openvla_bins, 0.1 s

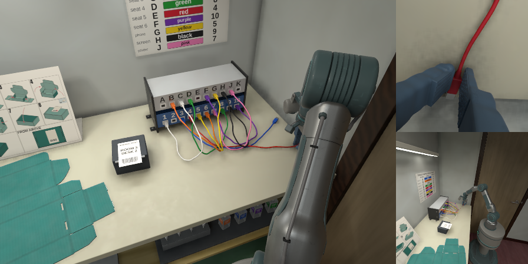R 391 44 1006, 10 64 77, -19 -74 64, 12. Base. Camera 724, -2 -75 -67

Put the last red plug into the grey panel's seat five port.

127 123 123 128 128 128 19 128 128 128
